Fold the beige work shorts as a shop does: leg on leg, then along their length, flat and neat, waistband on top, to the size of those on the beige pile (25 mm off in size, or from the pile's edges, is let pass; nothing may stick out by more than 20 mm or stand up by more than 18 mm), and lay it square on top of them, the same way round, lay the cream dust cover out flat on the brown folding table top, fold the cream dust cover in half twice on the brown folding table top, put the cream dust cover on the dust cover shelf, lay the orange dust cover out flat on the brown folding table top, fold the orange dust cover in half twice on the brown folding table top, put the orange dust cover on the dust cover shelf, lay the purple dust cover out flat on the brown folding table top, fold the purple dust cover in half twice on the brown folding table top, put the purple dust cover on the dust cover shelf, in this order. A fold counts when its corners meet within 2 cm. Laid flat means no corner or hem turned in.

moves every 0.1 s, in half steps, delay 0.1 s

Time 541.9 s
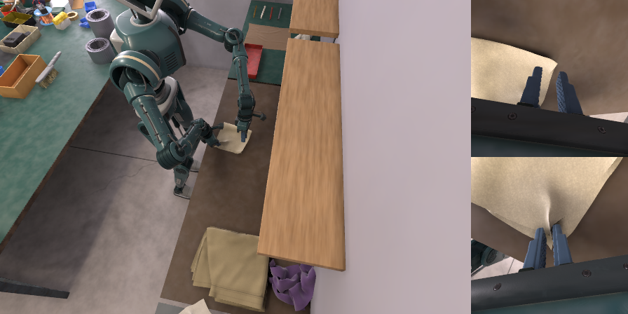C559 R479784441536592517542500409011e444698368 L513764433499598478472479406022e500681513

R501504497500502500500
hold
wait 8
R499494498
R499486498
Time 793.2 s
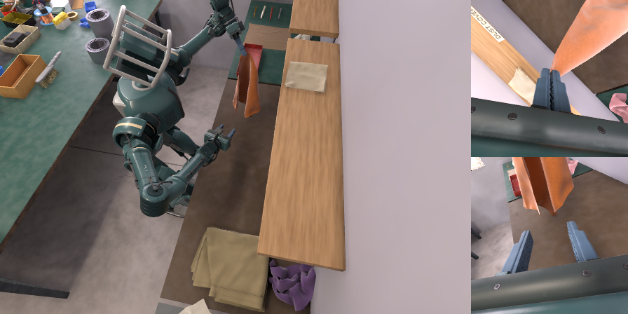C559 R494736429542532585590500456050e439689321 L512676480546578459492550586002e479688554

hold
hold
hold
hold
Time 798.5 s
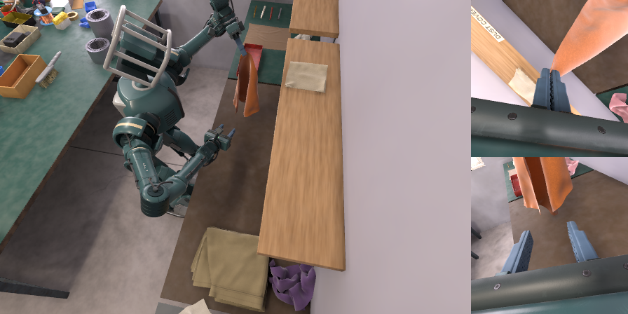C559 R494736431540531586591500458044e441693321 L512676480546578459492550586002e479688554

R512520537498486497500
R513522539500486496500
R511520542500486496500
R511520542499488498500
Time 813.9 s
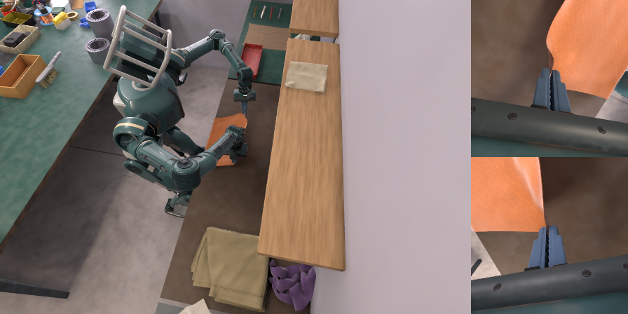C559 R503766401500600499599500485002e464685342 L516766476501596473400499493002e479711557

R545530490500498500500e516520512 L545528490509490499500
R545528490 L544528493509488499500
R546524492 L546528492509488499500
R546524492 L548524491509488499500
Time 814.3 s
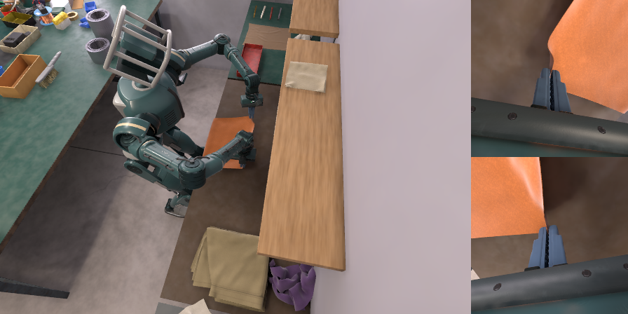C559 R513772399500600499599500486002e468690346 L526772475502598479401499485002e485713550

R548524491 L548524491509488499500
R550524490 L548524491508486502500
R549522493 L550522490508486502500
R549522493 L550520490510486501500
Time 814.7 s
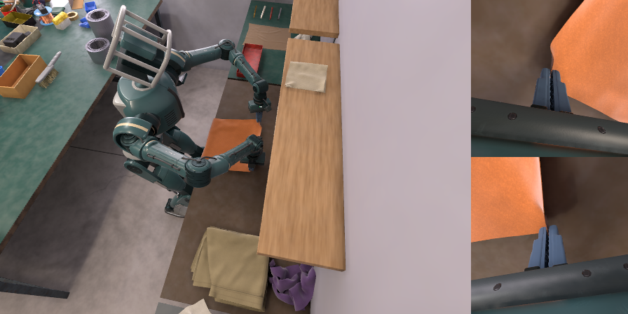C559 R524777397500600499599500486002e472696350 L537777473502599486403499475002e491715540

R548520491e518518527 L549520493510484501500e525500451
R548518491e516518528 L549520493510484501500
R551516492e519522533 L551514492510484501500
R549516493 L550512490510484501500
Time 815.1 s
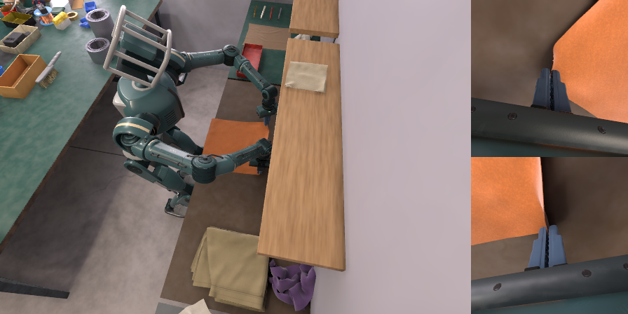C559 R536781395500600499599500486002e476701357 L549782471502600495407499462002e496715529

R546512492 L546512492508486502500
R539508491 L538512494505488501500
R529504495 L528506496504490500500
R519504496 L516502495504494500500
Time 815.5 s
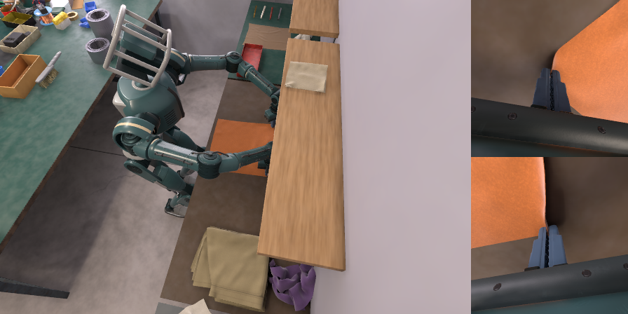C559 R543783394500600499599500486002e479706363 L556784470500600499411500455002e499716518

L508500498503496501500
hold
R500500500499500498506
hold
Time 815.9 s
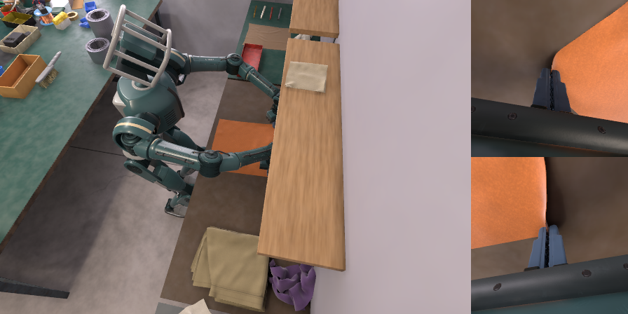C559 R544783394500600499599499486002e479706364 L557784469500600500411500453002e500716517

hold
hold
R504502500500500500520 L504502502500500500520
R506504499 L506504503
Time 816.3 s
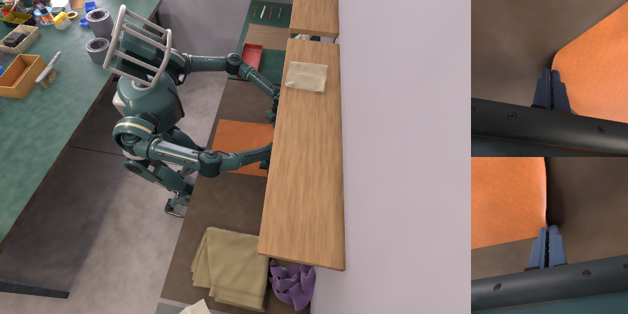C559 R545783394501600499599499486011e479707364 L557784470500600500411500453003e500716516

R509504499501500502500 L509504504
R510502497 L509502504500502500500
R508502498 L506502503
R506502499 L504502502
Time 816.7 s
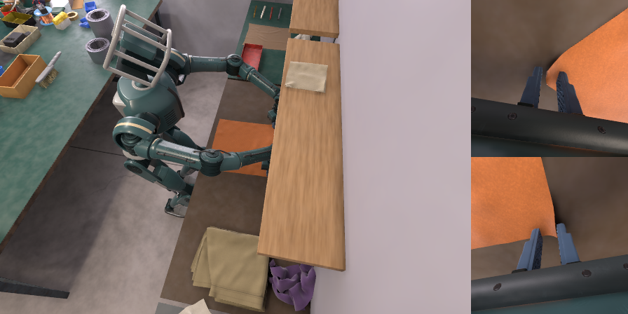C559 R547784393500600499599500486022e480708367 L559784471500600500411500454022e500717515

hold
L501500502
R500500500
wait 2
R504502500 L504502502
R511504498 L510502506
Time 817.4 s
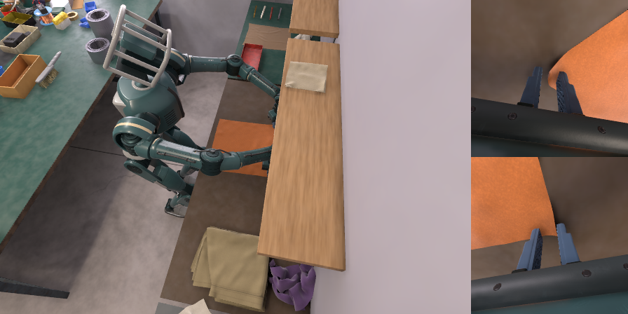C559 R547784393500600499599500486022e480709368 L559784471500600500411500454022e500717515

R517504497502500499500 L517502509
R520502495 L519500510
R518496494 L518492511502500499500
R512486497 L516484507
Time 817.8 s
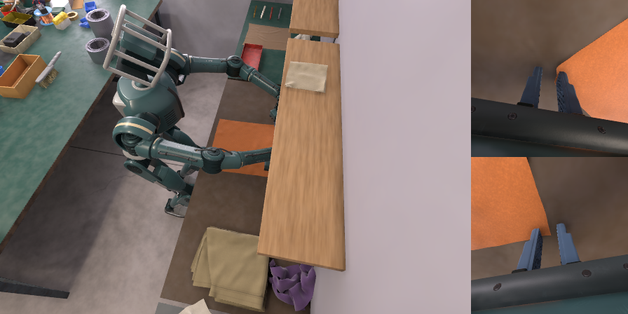C559 R551785392500600500599500486022e481711372 L563785473500600500411500454022e501717512

R508480498499502498500 L512480505501502497500
R504478500499502494500 L505480501500506496500
R500480500498502492500 L500480500499514494500
R491482501498502489500 L496482498498520492500
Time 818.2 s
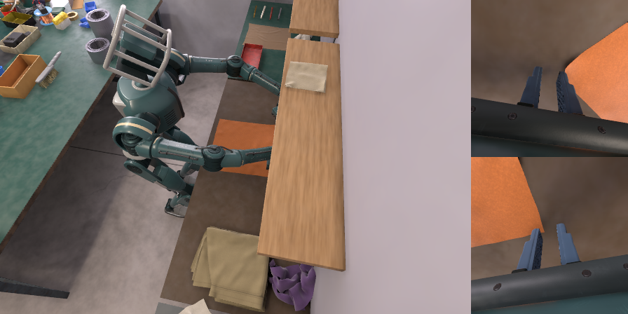C559 R552781392503600500599497485022e481708370 L565780474502600500410502457022e501715514

R488484503497502488500 L493484495499522491500
R483486503498502489500e489466465 L490486494499520491500
R484488505499502491500 L491488496498518492500e495488528
R484490505499502494500 L491490496499514494500
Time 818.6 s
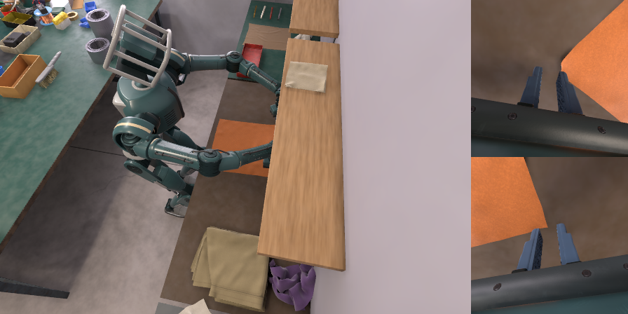C559 R549777393511599498598488484022e478701362 L563777473509600499404508472022e500713520

R488492503500502496500 L494490497500510496500
R492494502 L495496499499506498500
L497498499
R498500501500500500500 L499500498500502500500
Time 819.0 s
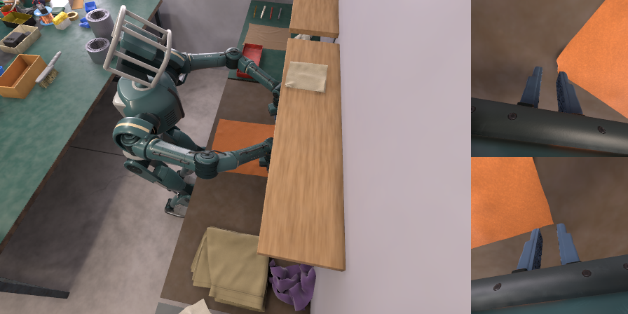C559 R547776393514599498597486483022e477699359 L562775472512599497403511478022e499712523

hold
hold
L499500498503516501508
L497500499503536501500
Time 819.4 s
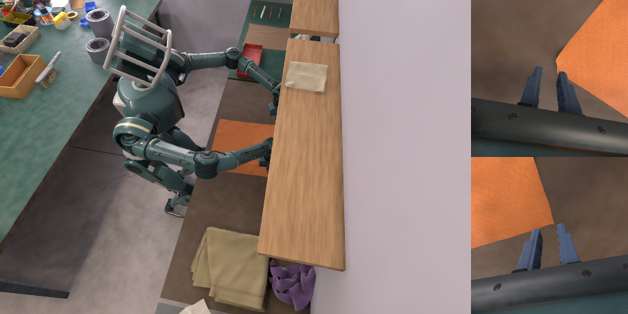C559 R547776393514599498597485483022e477699359 L562775472512599498403511480022e499712522

L496500498505556501500
L496502498507570500500
L495502496507578500500
L495502499510580501500e501494495
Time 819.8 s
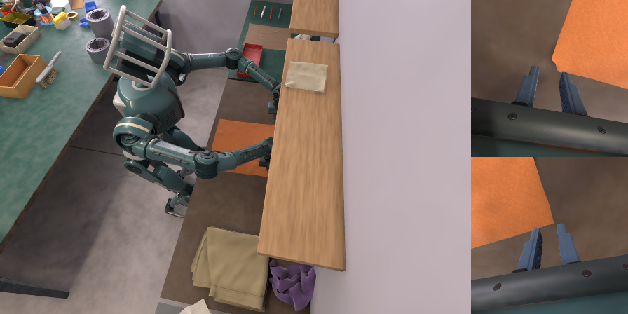C559 R547776393514599498597486483022e477699359 L561775471510599497404511525030e499713522

L496502498510580501500
L498500497507580500500
L498502497505580501500
L498502497505580501500
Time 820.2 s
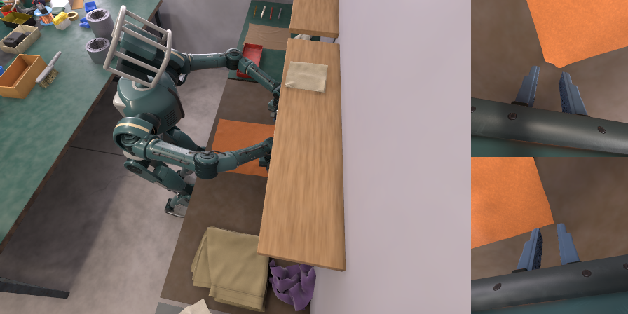C559 R547776393514599498597486483022e477699359 L560776471508600498436507576030e500712520

L500502496505580501500e500496493
L500502496504580500500
L500502496503580501500
L498504497503580501500
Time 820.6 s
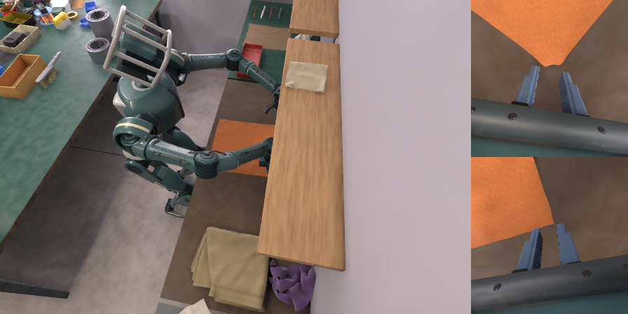C559 R547776393514599498597486483022e477699359 L560776470506600497490503599030e500712519

L498504497504580500500e504498491
L497504495505580501500
R500500500 L499502494504582502500
L500506496501582502500
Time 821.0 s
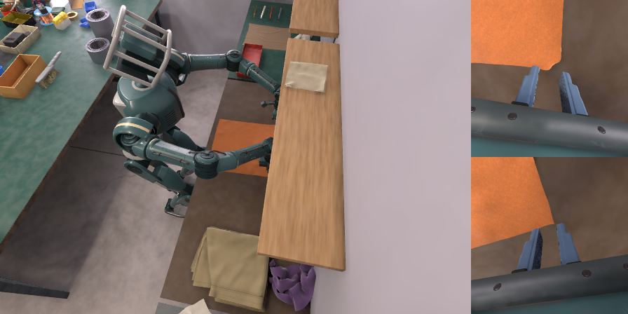C559 R547776393514599498597485483022e477699359 L560777469503600498549501587030e500713517

L500506496501580502500
L500506496503580501500e502498487
L501508495503580501500
L504508495503578501500
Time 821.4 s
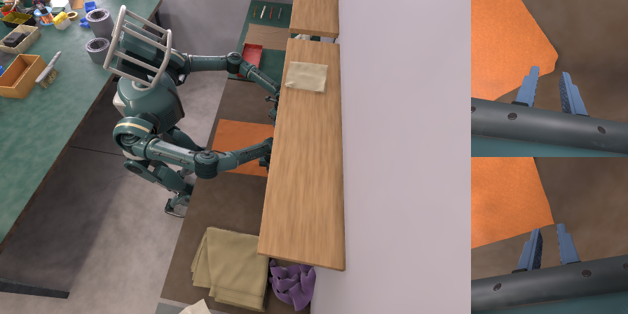C559 R547776393514599498597486483022e477699359 L560778468500600498590501544030e501713514

L501510495501572502500
L501508495501562502500
L501506497501548502500
L502504499501532502500
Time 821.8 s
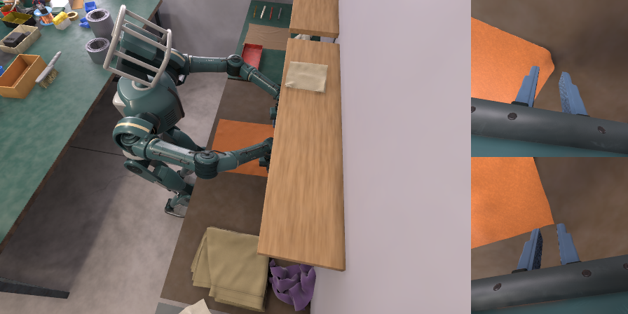C559 R547776393514599498597486483022e477699359 L560780466498600499600502495030e501715511

L502502499500518500500
hold
hold
L500504500
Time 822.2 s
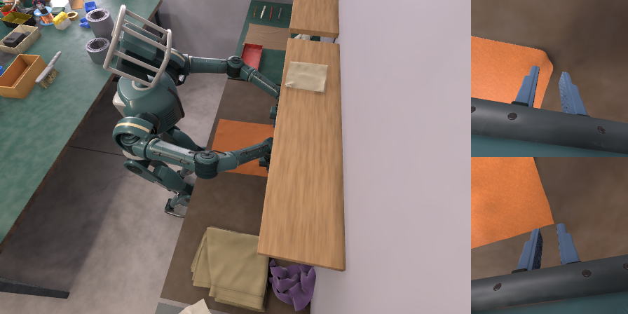C559 R547776393514599498597486483022e477699359 L560781466498600500598502483030e501715510

L497506499
L496510498502498499500
L496512498
L495512496
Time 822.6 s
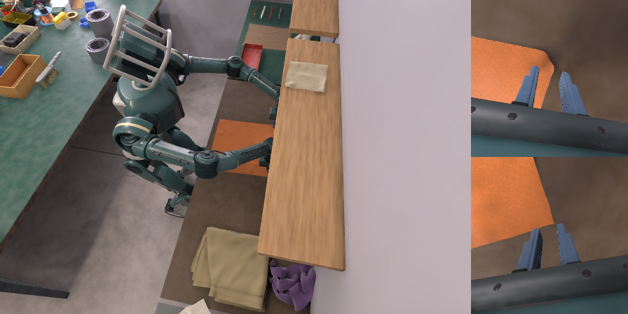C559 R547776393514599498597486483022e477699359 L560782466498600500599502484030e501716510

L496512498
L499510498
L499510498
L497508499
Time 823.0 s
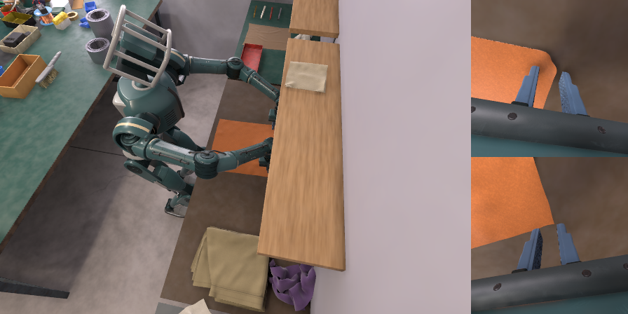C559 R547776393514599498597486483022e477699359 L559785465498600500599502484030e501717510

L497504499e501494502
L500502500
hold
hold
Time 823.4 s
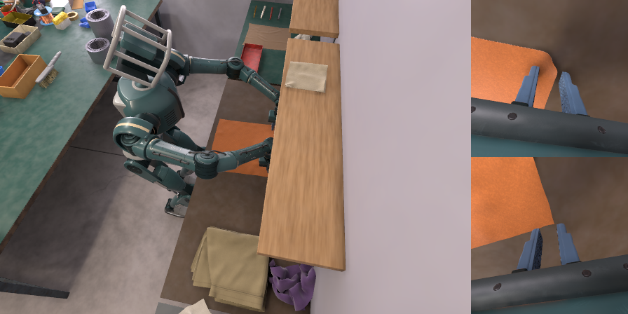C559 R547776393514599498597486483022e477699359 L559786465498600500599502484030e501717510

hold
hold
L500502500
L500504500
L500506500
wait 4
L500506500500500500497
L498506501500500500497
